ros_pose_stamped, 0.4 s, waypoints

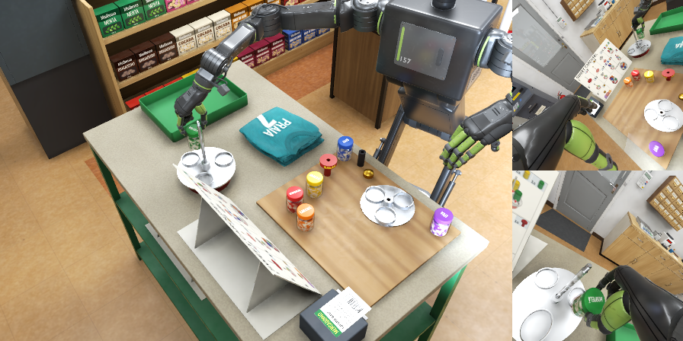R 602 -484 985, 1 1 -100, 91 -42 0, 28, tips 16 17 124, 15 74 125, 6 45 63, -10 43 55, -22 42 51. L 467 270 1202, -1 0 -100, -77 64 1, 96, tips 15 12 123, 21 -106 124, 4 -106 125, -13 -107 122, -28 -104 102. Base. Camera 1315 395 1955, -51 -46 -73, -62 78 -6
right_pose: {position: {x: 0.6018, y: -0.4841, z: 0.9852}, orientation: {x: -0.841, y: -0.540, z: -0.006, w: 0.003}}
right_gripper: {position: 0.0276}
right_thumb: {thumb_x: 0.0163, thumb_y: 0.0170, thumb_z: 0.1242}
right_index: {index_x: 0.0154, index_y: 0.0743, index_z: 0.1251}
right_middle: {middle_x: 0.0064, middle_y: 0.0449, middle_z: 0.0626}
right_ring: {ring_x: -0.0097, ring_y: 0.0433, ring_z: 0.0555}
right_little: {little_x: -0.0221, little_y: 0.0419, little_z: 0.0507}
left_pose: {position: {x: 0.4667, y: 0.2699, z: 1.2017}, orientation: {x: 0.423, y: -0.906, z: -0.003, w: 0.002}}
left_gripper: {position: 0.0960}
left_thumb: {thumb_x: 0.0150, thumb_y: 0.0120, thumb_z: 0.1231}
left_index: {index_x: 0.0211, index_y: -0.1056, index_z: 0.1242}
left_middle: {middle_x: 0.0040, middle_y: -0.1062, middle_z: 0.1253}
left_ring: {ring_x: -0.0125, ring_y: -0.1069, ring_z: 0.1215}
left_little: {little_x: -0.0281, little_y: -0.1044, little_z: 0.1022}
base: {forward: 0.0000, left: 0.0000, turn_left: 0.000}

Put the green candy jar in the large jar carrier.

right_pose: {position: {x: 0.6305, y: -0.4914, z: 0.9587}, orientation: {x: -0.845, y: -0.535, z: -0.003, w: -0.002}}
right_gripper: {position: 0.0122}
right_thumb: {thumb_x: 0.0172, thumb_y: 0.0318, thumb_z: 0.1215}
right_index: {index_x: 0.0169, index_y: 0.0602, index_z: 0.1221}
right_ring: {ring_x: -0.0098, ring_y: 0.0435, ring_z: 0.0553}
right_little: {little_x: -0.0216, little_y: 0.0414, little_z: 0.0510}
left_pose: {position: {x: 0.4659, y: 0.2705, z: 1.2019}, orientation: {x: 0.423, y: -0.906, z: -0.002, w: 0.002}}
base: {forward: 0.0001, left: 0.0001, turn_left: 0.000}
